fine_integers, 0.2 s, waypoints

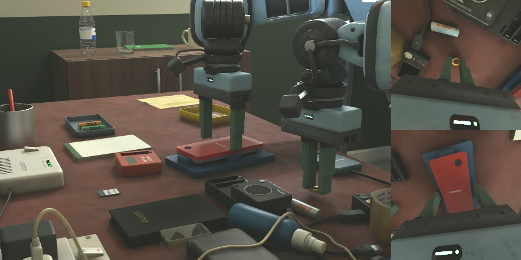R 565 20 47, 1 0 -100, 19 -98 0, 79. L 503 227 22, -1 1 -100, 22 -97 -1, 19. Camera 954 828 300, -37 -89 -26, -92 39 0
56470,1957,4720,31243,2960,107,7898,50305,22656,2205,-31131,-3532,134,1882

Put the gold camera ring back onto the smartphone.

56335,626,6997,31246,2946,111,7898,51294,20797,4289,-31133,-3523,130,1291
